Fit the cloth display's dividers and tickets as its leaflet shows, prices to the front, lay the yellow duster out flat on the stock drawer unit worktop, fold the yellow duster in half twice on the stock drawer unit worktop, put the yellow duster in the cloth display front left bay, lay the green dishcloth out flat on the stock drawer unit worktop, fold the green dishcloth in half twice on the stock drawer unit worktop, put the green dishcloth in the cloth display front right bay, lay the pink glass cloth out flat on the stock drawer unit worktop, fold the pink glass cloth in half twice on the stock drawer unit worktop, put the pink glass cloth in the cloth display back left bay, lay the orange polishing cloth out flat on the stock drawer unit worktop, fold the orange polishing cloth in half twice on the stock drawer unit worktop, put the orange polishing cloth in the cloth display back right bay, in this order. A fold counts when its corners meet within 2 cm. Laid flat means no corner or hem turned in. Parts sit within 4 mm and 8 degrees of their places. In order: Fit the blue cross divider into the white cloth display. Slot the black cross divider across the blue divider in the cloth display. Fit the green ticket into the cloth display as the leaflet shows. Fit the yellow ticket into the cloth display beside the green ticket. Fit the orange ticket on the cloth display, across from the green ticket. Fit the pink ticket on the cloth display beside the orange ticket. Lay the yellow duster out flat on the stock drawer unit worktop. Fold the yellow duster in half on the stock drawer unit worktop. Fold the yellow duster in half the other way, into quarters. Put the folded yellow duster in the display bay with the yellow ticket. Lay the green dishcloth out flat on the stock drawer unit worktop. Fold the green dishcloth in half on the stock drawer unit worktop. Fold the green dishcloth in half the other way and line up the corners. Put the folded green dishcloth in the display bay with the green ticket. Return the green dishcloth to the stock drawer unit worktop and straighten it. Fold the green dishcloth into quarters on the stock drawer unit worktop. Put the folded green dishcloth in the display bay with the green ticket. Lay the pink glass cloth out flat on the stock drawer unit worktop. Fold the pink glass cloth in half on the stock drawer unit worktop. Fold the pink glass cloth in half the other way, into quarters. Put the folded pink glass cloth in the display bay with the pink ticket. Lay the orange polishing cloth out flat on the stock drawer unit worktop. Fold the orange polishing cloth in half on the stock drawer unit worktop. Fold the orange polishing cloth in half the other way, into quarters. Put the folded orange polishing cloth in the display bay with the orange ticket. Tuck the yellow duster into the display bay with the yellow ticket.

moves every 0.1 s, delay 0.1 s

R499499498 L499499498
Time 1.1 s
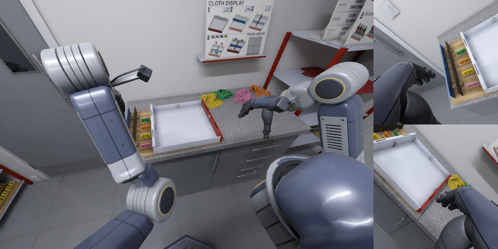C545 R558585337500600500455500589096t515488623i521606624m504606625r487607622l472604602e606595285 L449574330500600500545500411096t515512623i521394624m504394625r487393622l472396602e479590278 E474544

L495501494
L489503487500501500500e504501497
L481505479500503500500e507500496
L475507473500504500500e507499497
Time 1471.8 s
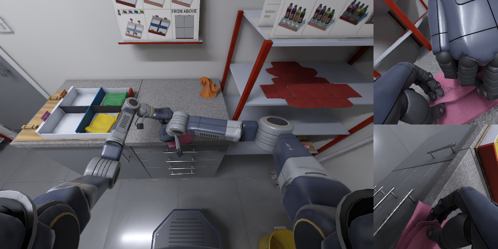C552 R482651344529587541405531502008t515535624i524558625m506559625r490540564l479539558e567590310 L479652366534594505407535485016t515469624i524437626m506437625r490459563l479460558e430616287 E500552

R496499499t500489500i500511500m500510500r500500502 L496498498t500508500i500492500m500492500
R496498499t500491500i500508500m500509500 L496498498r500500502l500501501
R497496499m500507500 L497496498r500500502
R498493499i500503500 L498493498r500501501
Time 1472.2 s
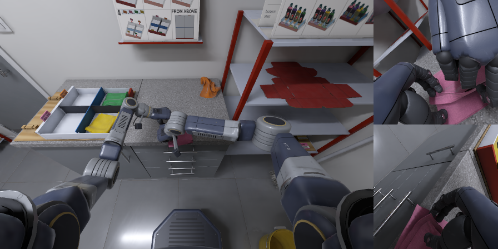C552 R480650344529587541405531502030t515524624i524569625m506570625r490540566l479539560e566589311 L478651366534594505407535485031t515476624i524430626m506430625r490459565l479461559e430616287 E500552

R499489499 L498490499
R499486498 L498487499
R498484499 L498483499
R498483499 L499481499
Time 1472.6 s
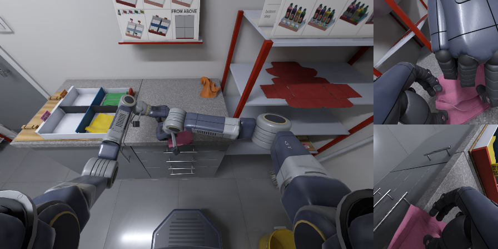C552 R479645344529587541405530502032t515523624i524570625m506570625r490540566l479539560e565587312 L477646366534594505407534485032t515476624i524430626m506430625r490460566l479461559e429616287 E500552

R498483499 L499482499
R498484499 L498485498
R499490499 L499490498
L500496499
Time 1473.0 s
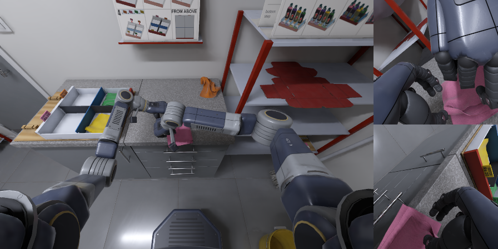C552 R478639344529587541405531502032t515523624i524570625m506570625r490540566l479539560e565585313 L476640366534594505407534485032t515476624i524430626m506430625r490460566l479461559e428615288 E500552

hold
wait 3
R502499499
R502500499
hold
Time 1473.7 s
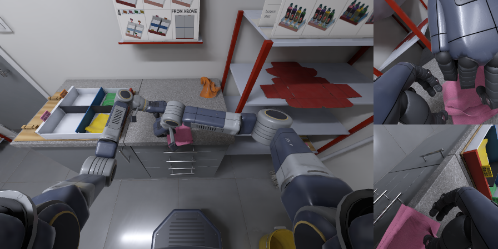C552 R479639344529587541405531502032t515523624i524570625m506570625r490540566l479539560e565585313 L476639366534594505407535485032t515476624i524430626m506430625r490460566l479461559e428615288 E500552

hold
hold
R504498499499503502500 L499499497500498500500
R507497499498505505500t500501500i500501500 L498498496500495500500
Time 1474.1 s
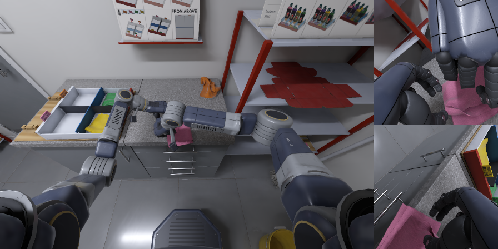C552 R479639344529587541405530502032t515523624i524570625m506570625r490540566l479539560e565585313 L476639366534594505407535485032t515476624i524430626m506430625r490460566l479461559e428615288 E500552

R511496500498508507500i500500501e517504495 L497497495500492499500
R513495500497509509500 L496496494501491499500
R514495500496510510500i500499500 L495497493501491499500
R514496500496510511500i500498499 L496497493500490499500t500499500i500501500m500501500
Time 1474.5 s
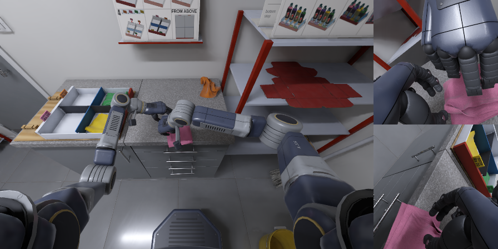C552 R483637344523591534403519513031t515524624i524570626m506570625r490540566l479539560e572587311 L474638364534593510410536474032t515476624i524430626m506430625r490460566l479461559e428619282 E500552

R514496500497510510500i500499499 L496497494500490499500e498509485
R514496500496510510500 L496497494500491500500
R515496501496510510500 L496497493500491499500
R516497501497510510500 L496498493501490499500
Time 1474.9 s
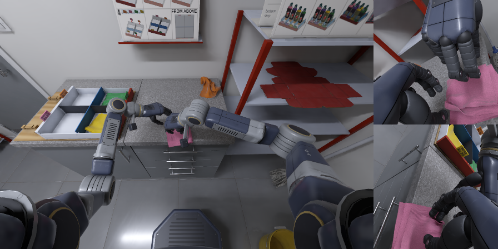C552 R489636345512596525404505528031t515524624i524569625m506570625r490540566l479539560e581592305 L472637362533593515415537461030t515476624i524430626m506430625r490460566l479461559e428623275 E500552

R517499501499510510500 L498499493501491499500
R519500502500510510500e520514477 L501499492501492499500
R520501503500510511500 L501499492501492499500
R520501503500510511500 L501500492501492499500
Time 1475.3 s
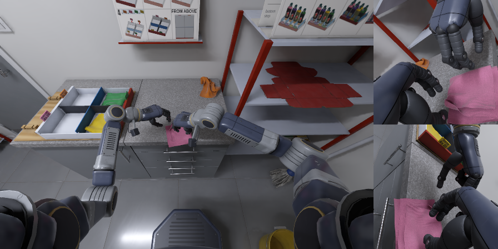C552 R497636346499597522411489544031t515524624i524569625m506570625r490540566l479539560e591601293 L471637359533592522423539449030t515476624i524430626m506430625r490460566l479461559e431628266 E500552

R520501503500510510500 L502500493501492499500
R520500503501510510500 L502500492501492499500
R519501502501510510500 L501500492501492498500
R519501502500510510500 L501499493501492498500
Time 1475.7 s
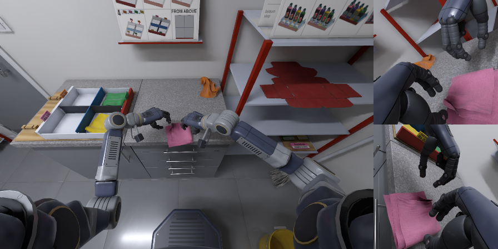C552 R505636348487596524421475557031t515524624i524569625m506570625r490540566l479539560e596609279 L472637356532591527431542441030t515476624i524430626m506430625r490460566l479461559e435631259 E500552

R519501503500510511500 L501499493501492499500
R519501504501510510500e503512472 L501500493501492499500
R515500502501508508500e502509479 L501500494501494499500
R510500501500505506500 L500500495501496499500
